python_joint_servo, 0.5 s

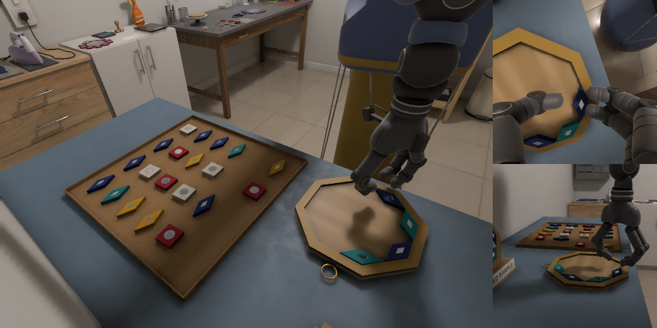R joints 108 16 -117 117 -63 5 45, 617 25 44, 1 0 -100, -80 60 0, 32, tips 0 -28 159, 15 26 160, -15 27 161. Torso joints 638. Camera 1104 -26 461, -67 -38 -64, -46 89 -5
arm.servo_j([1.877, 0.280, -2.045, 2.038, -1.100, 0.086, 0.789])
arm.gripper.move(0.032)
arm.move_thumb(0.000, -0.028, 0.159)
arm.move_index(0.015, 0.026, 0.160)
arm.move_middle(-0.015, 0.027, 0.161)
torso.move(0.638)

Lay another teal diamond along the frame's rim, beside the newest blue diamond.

arm.servo_j([1.907, 0.482, -2.082, 2.146, -1.132, 0.059, 1.031])
